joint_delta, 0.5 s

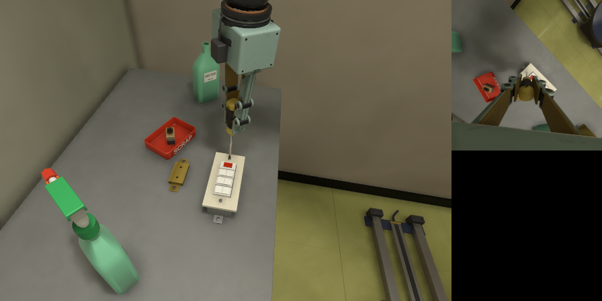R joints 21 59 69 0 52 -57, 943 -348 202, 0 0 -100, -60 80 0, 31. Torso joints 205. Base. Camera 904 151 631, 7 -67 -74, -98 -17 5

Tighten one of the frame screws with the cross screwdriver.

R499499504498496746469 B500500500
